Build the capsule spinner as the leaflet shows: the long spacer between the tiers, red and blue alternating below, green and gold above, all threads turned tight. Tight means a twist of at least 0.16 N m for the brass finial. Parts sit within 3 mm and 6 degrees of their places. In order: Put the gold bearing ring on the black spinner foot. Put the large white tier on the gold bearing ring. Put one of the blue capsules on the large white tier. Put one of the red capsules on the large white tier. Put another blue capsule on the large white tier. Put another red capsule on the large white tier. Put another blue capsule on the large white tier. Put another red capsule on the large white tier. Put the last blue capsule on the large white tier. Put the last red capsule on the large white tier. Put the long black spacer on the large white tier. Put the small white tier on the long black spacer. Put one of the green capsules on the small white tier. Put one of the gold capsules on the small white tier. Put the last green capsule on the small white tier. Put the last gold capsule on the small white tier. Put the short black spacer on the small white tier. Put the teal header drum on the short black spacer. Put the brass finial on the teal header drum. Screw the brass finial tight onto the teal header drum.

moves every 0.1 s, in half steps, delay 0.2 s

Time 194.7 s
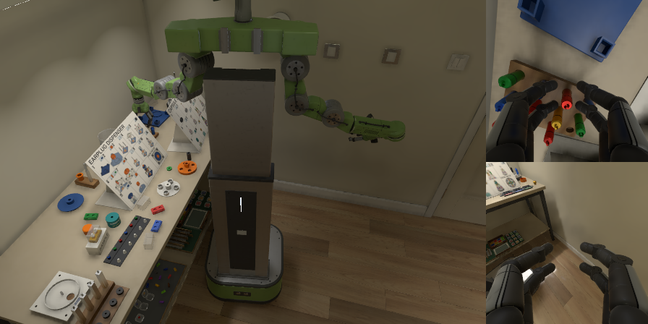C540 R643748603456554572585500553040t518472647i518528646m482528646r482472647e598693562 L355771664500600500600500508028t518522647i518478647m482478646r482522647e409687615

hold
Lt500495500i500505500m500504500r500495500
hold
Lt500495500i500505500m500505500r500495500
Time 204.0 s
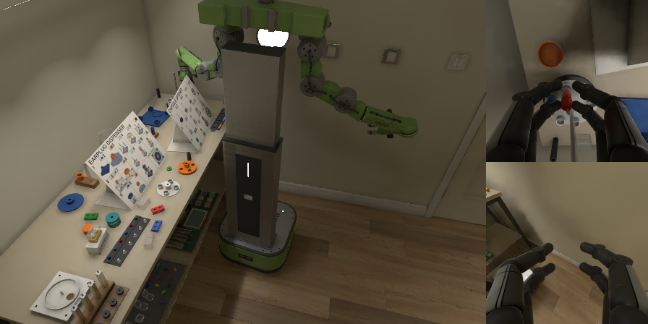C540 R674748615478554581597500526040t518472647i518528646m482528646r482472647e619692590 L410760743501600500466500406013t518515647i518485647m482484647r482516647e456696681

L500518500t500495500i500505500m500501500r500499500
L499520497t500495500i500505500r500499500
L498516499t500495500i500505500
L499510504t500495500i500505500
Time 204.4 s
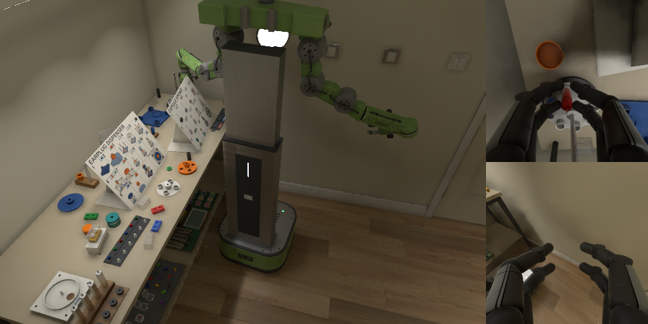C540 R674748615478554581597500526040t518472647i518528646m482528646r482472647e619692590 L410764743501600500466500406005t518510647i518489647m482484647r482517647e456696681

L501504511t500499500i500502499m500504499r500496499
L497500522t500496497i500508496m500511496r500489496
L493498534499498502500t500491495i500514492m500518493r500482493
L488498538t500488493i500518490m500522490r500478490
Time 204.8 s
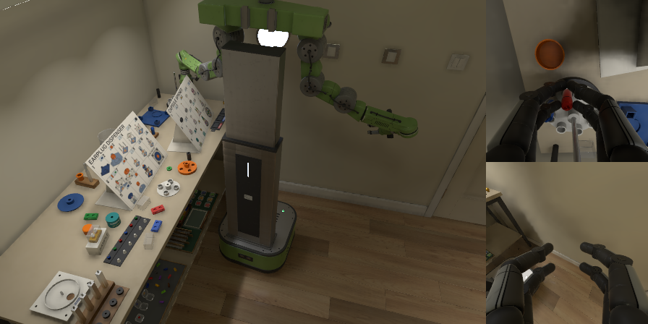C540 R674748615478554581597500526040t518472647i518528646m482528646r482472647e619692590 L410766744501600500466500406000t518507647i518493647m482484647r482517647e455695683

L484500537500498500500t500495497i500508496m500512495r500488495
L482500530t500500499i500502499m500506498r500494498
L482498524502498501500i500501499
L485498514502498501500r500494498
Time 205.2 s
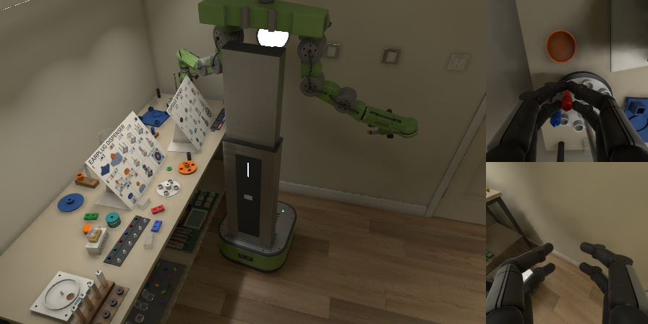C540 R674748615478554581597500526040t518472647i518528646m482528646r482472647e619692590 L408766752500600499467500405000t518506645i518494645m482485647r482516647e450690691

L489496507t500499500m500506498
Lt500503500i500497500m500503498r500497498
Lt500510501i500490501m500498499r500502499
L500500500t500514501i500485502m500494500r500505500
